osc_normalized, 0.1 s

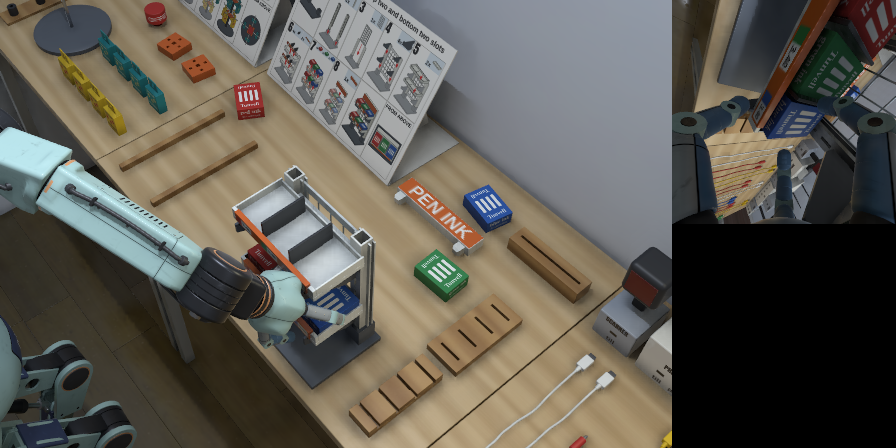R 409 -478 1010, 56 0 -83, 83 -1 56, 80, tips 0 -49 147, 41 24 147, -41 24 146. Base. Camera 34 -1020 2062, 39 48 -79, 77 -64 -1

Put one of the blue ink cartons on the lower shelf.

[-0.021, 0.000, 0.007, 0.000, 0.000, 0.000, -0.15, 0.000, 0.000, 0.000, 0.000, 0.000, 0.000, 0.000, 0.000, 0.000, 0.000, 0.000, 0.000]
